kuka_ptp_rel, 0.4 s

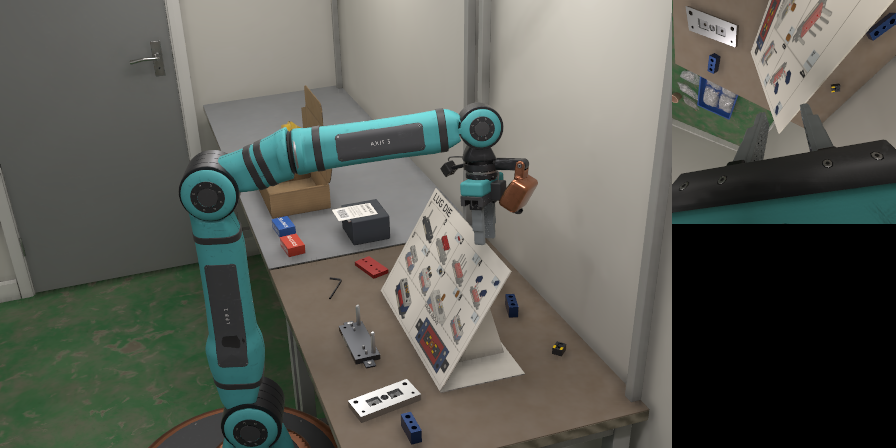R joints 0 -6 91 -13 93 31, 591 -50 313, 3 -22 -97, 53 83 -17, 40. Base. Camera 360 -1512 1108, -4 89 -46, 100 1 -6

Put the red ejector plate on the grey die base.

PTP_REL {A1 -10.89, A2 5.20, A3 -2.51, A4 -5.60, A5 11.08, A6 33.86}
